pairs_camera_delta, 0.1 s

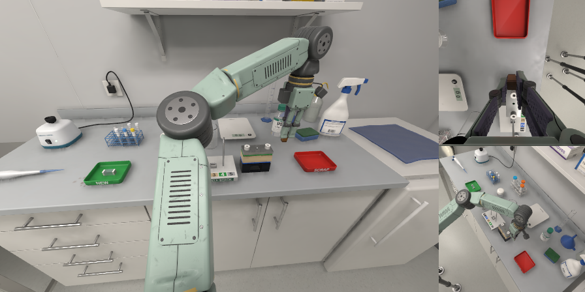R 221 -50 539, -1 82 57, 8 57 -82, 15. Base. Camera 420, 0 -82 -57

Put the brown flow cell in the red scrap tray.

position x=+53 y=+16 z=+19 rotation rx=+0.3 ry=+0.2 rz=-0.2 grip=-5 | base forward=+0 left=+0 turn_left=+0.0
